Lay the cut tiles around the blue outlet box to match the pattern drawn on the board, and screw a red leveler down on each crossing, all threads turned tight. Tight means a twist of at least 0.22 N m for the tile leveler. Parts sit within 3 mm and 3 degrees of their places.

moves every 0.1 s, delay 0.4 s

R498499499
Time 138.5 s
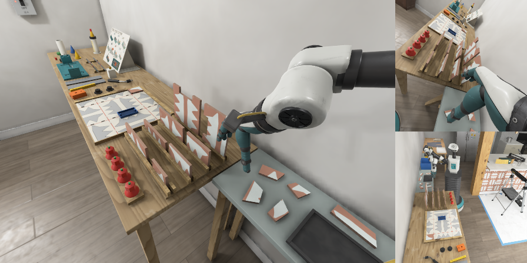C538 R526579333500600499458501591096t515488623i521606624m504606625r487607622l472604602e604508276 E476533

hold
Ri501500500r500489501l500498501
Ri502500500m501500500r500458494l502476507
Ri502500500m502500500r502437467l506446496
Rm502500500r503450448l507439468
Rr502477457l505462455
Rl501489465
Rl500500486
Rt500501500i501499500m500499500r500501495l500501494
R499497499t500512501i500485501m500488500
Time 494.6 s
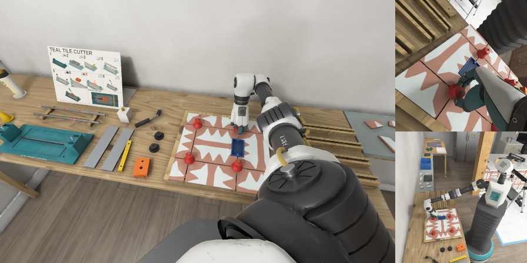C550 R550663395503596527489527404025t514527624i524566625m506567625r490542556l478541551e555589333 E460550

R500499500501557500500
R500498500502556500500
R501498500501554500500
R501499500501552500500
R501499500501550499500t505514497
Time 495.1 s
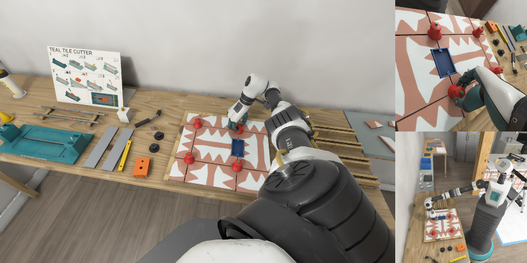C550 R550663396526596509411527464025t514527624i524566625m506567625r490543556l478541551e562591329 E460550

R501498499501547499500
R501498499501545499500
R501499499501543499500t504512497i498493498m500494498
R500498499501531500500t502505499i499497499m500497499
Rt499499500i500501500m500501500
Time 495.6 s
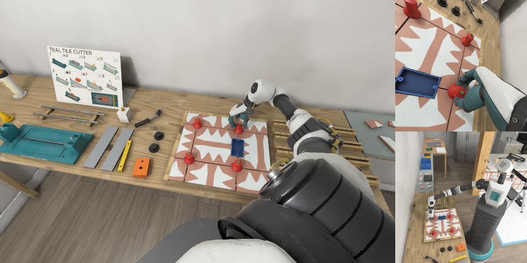C550 R550663396523596485417528549025t514527624i524566625m506567625r490543556l478541551e575592320 E460550

R499498498t499497500i500502500m500503500
R499499498500499499500t500496500i500504500m500504500
R499499498500487499500t501494500i500507500m500506500r500499502l500499502
R498498498499471499500i500505500m500506500r500498506l501498505
R497498498500460500500m500502500r500499504l500499504
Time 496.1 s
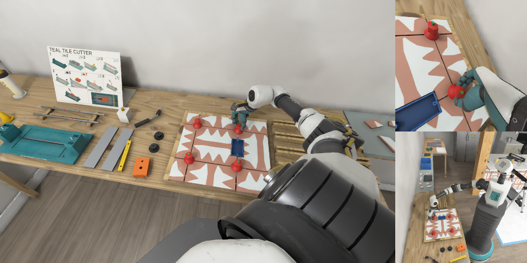C550 R550663396511596475459527587027t514526624i524567625m506568625r490543556l478541551e582589317 E460550

R497499497500455500500t500499500r500497504
R498499497500453500500r500498504l500500502
R498498496500449500500
R499498496500448500500
R499498496500446500500r500500502l500500502
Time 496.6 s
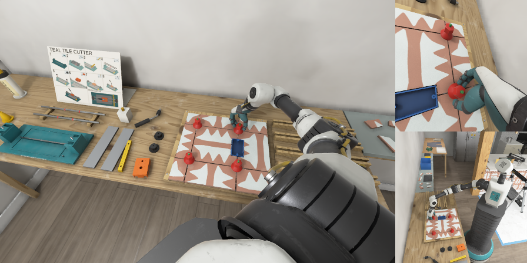C550 R550663396519596479433528569040t515520624i524574625m506575625r490541560l478540555e579591318 E460550

R499498496500444500500
R500498496500442499500r500501501
R501498496500441499500r500501501l501500501
R502497496499440500500
R502497496499441500500
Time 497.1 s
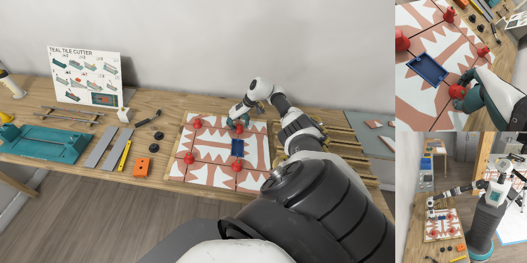C550 R550663396527596501404527494040t515519624i524574625m506574625r490539565l478540557e567593325 E460550

R503497497500442499500l500499501
R503498497501441499500
R504498497500442500500
R503497498499442500500
R502497499500453500500t500505500i500495500m500496500
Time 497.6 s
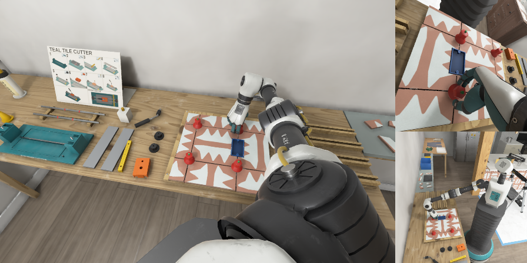C550 R550663395512596523454526415040t515519624i524574625m506574625r490540566l479540559e555588333 E460550

R500498499500474500500
R500498499t500505500i500495500m500496500
Rt500504500i500495500m500496500
Rt500504500i500495500m500496500
Rt500499500i499499500m500496500
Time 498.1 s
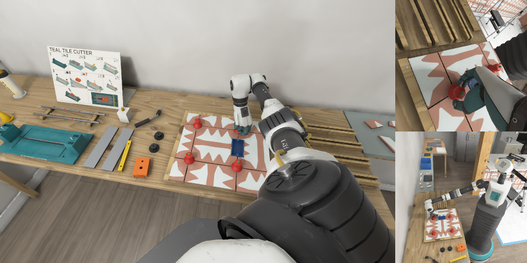C550 R550663395487596524544527414038t515520624i524573625m506573625r490540566l479539560e557593330 E460550

Rt500503499i499498499m500499499r500500499l500500499
Rt501511497i499495498m500497498r500500498l500501498
R499498499500505500500t502521494i499490497m500492497r500500497l501500497
R499498498500514500500t503530489i498485495m499487495r500500497l501501497
R498498498501532500500m499486495r500500497
R497498498501549500500i498485496r500500497l501500498
R497498498501558500500t504526492i498487497m500488496r500500497l500500498
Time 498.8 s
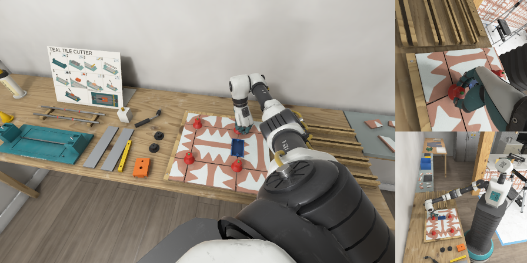C550 R550663395485596523550527418027t515525624i524567625m506568625r490540565l478539559e557593330 E460550

R497498498500560500500t504520494i498490497m500491497r500500497l500500498
R497498499501561500500r500500497l500500498
R497498500501561500500l500501498
R498498500501560499500r500501498l500501498
R498498501501560499500t504523492i499488496m500489496
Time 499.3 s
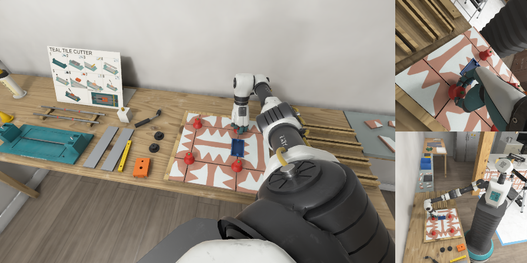C550 R550663395501596527495527404024t513527624i524566625m506567624r490540561l479540555e554589333 E460550

R499498501501558500500t503522493i499488497l500501499
R499498501501556500500t504526491i498486496m500487495r499501499l500501499
R500498500501549500500t504529489i498485496m499486495
R500498500501539499500t506529490r499501499
R500498500501530499500r500502499
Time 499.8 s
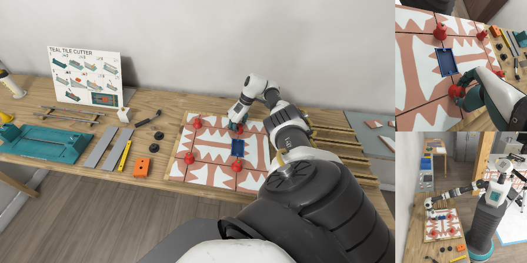C550 R550663396525596511414527456025t514527624i524566625m506567625r491541557l479541552e561591330 E460550

R499498500501522499500t511528489
R499498500501515499500
R499498500500510499500t514528489i496487495
R499498499500508499500
R499498499500507499500t516528489
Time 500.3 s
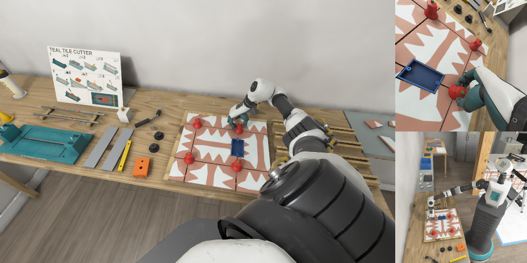C550 R549663396526596491408527528021t509529623i525564625m505566624r490542556l478542551e572593322 E460550

R500498499500507499500
R500498499500507499500
R499498499501507499500t518528489i496486495
R499498499501507499500
R499498499500507499500t519528489
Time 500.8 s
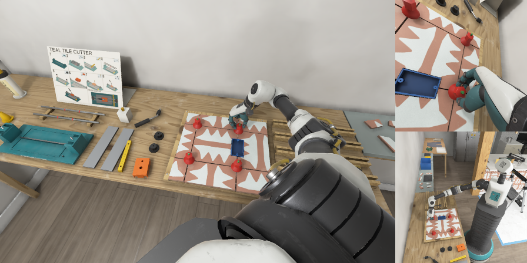C550 R549663396524596486415527545021t508529623i525564625m505566624r490543556l478542551e575593320 E460550

R499498500500507499500
R499498499500507499500t521529488
R500498499500507499500
R500498499500508499500
R499498499500508498500
